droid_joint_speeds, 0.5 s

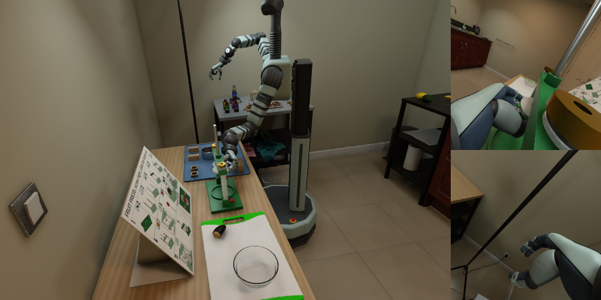R joints 158 57 41 126 52 -2 -32, 466 -233 1154, 6 10 -99, 98 16 7, 40, tips 12 13 104, 20 66 105, 6 66 105, -8 34 55. L joints 22 1 -116 99 -37 19 -128, 279 713 970, 53 80 -28, 83 -55 1, 14, tips 8 -23 103, 12 -62 105, 5 -37 53, -8 -35 48. Torso joints 796. Base. Camera 78 1620 1529, 17 -88 -45, -99 -16 -7

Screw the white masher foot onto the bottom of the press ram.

[0.00, 0.00, 0.00, 0.00, 0.00, 0.00, 0.00, 0.51, 0.000, 0.000, 0.000, 0.000, 0.000, 0.000, 0.000, 0.000, 0.000, 0.000, 0.000, 0.000, 0.00, -0.01, 0.00, -0.01, 0.01, -0.01, 0.00, 1.00, 0.000, -0.002, 0.000, 0.001, 0.002, 0.000, 0.000, 0.000, 0.000, -0.002, -0.003, -0.003, 0.000, 0.000, 0.000, 0.000]
